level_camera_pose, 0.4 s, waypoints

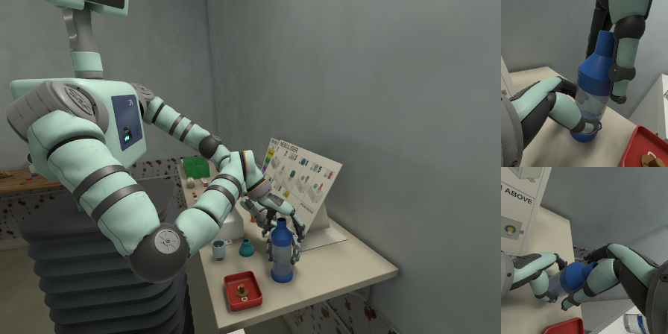R 66 362 578, 0 100 0, 93 0 -37, 81, tips 12 -8 104, 18 86 105, 4 86 106. L 66 438 580, -14 57 -81, -98 0 17, 45, tips 12 -9 104, 18 -66 105, 4 -67 105. Base. Camera 1403, -1 30 95, 100 4 0
R517590395500600500593500463081t500500500i500500500m500500500 L517610395486557419402500517045t500500500i500500500m500500500 B500500500

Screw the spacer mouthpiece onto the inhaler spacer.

R517589394500600500594500465080t501500500 L517610395486557419401500517032t500501500
